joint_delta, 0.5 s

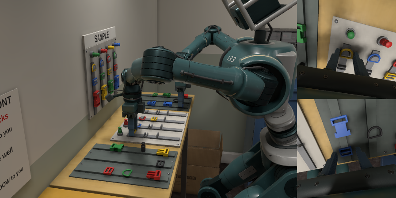R joints 117 62 -124 134 -88 75 -112, 324 -234 27, 0 0 -100, 1 -100 0, 48. L joints 109 29 -118 99 -76 70 -116, 461 118 26, 0 -1 -100, 1 -100 1, 34. Torso joints 281. Base. Camera 170 1119 503, 21 -92 -32, -98 -22 -1

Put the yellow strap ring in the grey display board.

R459503518496475499499500 L489497495496492491500489
